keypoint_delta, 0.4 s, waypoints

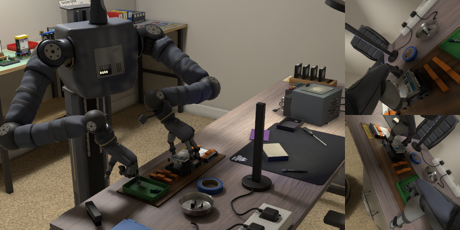R -169 763 1408, -14 99 1, 99 14 -5, 64, tips 15 -7 125, 15 99 126, 6 44 74, -10 40 66, -22 39 59. L 30 742 1532, 10 99 10, -83 3 56, 63, tips 15 -9 124, 23 -86 125, 7 -87 125, -10 -43 56, -22 -42 51. Base. Camera 798, 0 36 93, 100 1 0

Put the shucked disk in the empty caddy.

R500500500495499500504501500t500500500i500504498m500500499r500500500l500500499 L497510502519501486495497503t505441477i498531494m499531492r500500500l500500500 B500500500
